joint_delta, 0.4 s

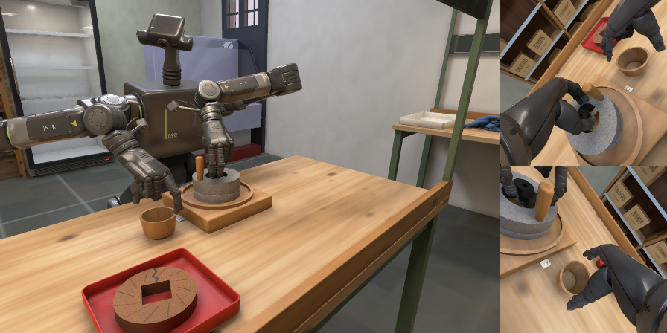R joints 72 81 -54 129 79 -65 22, 429 -281 81, 0 0 -100, 89 46 0, 96, tips 15 -11 123, 24 105 125, 6 106 126, -10 41 66, -21 39 60. L joints 118 9 -94 114 69 -78 88, 410 -98 117, 0 0 -100, -93 38 0, 38, tips 16 -19 125, 24 -71 125, 6 -72 125, -10 -42 58, -22 -41 52. Torso joints 178. Base. Camera 1059 -586 394, -68 66 -31, 70 72 1

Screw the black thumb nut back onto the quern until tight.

R500498500500499499501500t500500500i500500500m500500500r500500500l500500500 L505508489492503456566498t497503499i499495500m500497500r500501505l501501505 B500500500
